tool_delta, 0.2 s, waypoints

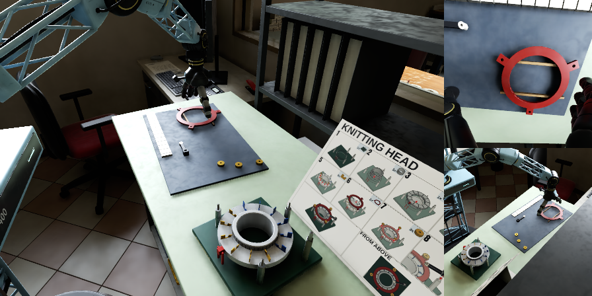R -103 539 1101, 0 100 -3, -40 3 92, 152, tips 0 -119 156, 30 118 160, 0 118 160, -30 118 160. Base. Camera 632, 0 57 82, 100 0 0

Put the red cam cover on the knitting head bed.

R495535507500499502500t500500500i500500500m500501499r500501499 B500500500
